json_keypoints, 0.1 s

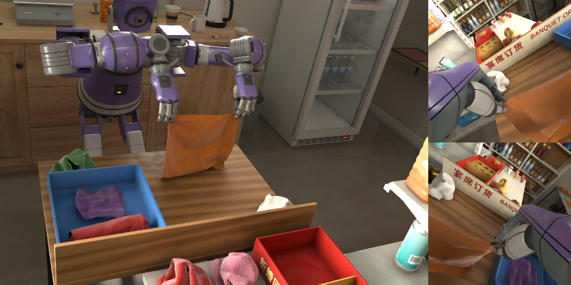R 489 41 247, 0 5 -100, 100 -1 0, 0, tips 15 47 123, 23 52 126, 4 47 126, -13 47 122. L 491 286 247, 0 -5 -100, -100 1 0, 0, tips 15 -43 125, 21 -53 126, 4 -47 125, -12 -47 121. Base. Camera 1634 -404 927, -75 41 -52, 39 91 16
{"right": {"points": [488.9, 34.5, 367.2, 478.8, 41.0, 247.4, 498.8, 40.7, 247.3], "thumb": [14.6, 46.5, 123.0], "index": [23.5, 52.2, 126.2], "middle": [3.9, 47.3, 125.6], "ring": [-13.0, 46.9, 121.7]}, "left": {"points": [491.0, 292.8, 366.9, 481.2, 286.3, 247.1, 501.2, 286.2, 247.1], "thumb": [14.9, -43.3, 124.7], "index": [21.1, -53.2, 126.3], "middle": [3.7, -47.3, 125.5], "ring": [-12.3, -47.3, 121.1]}, "base": [0.0, 0.0, 0.000]}

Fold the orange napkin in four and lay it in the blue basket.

{"right": {"points": [513.1, 34.2, 359.2, 503.2, 40.6, 239.3, 523.2, 40.4, 239.3], "thumb": [17.1, 59.8, 117.6], "index": [20.2, 38.8, 120.7], "middle": [4.6, 41.7, 122.5]}, "left": {"points": [515.1, 292.4, 358.9, 505.6, 286.0, 239.1, 525.6, 285.9, 239.2], "thumb": [17.3, -61.5, 117.4], "index": [19.9, -40.1, 121.1], "middle": [4.5, -42.0, 122.5], "ring": [-12.3, -47.2, 121.1]}, "base": [0.0, 0.1, 0.000]}
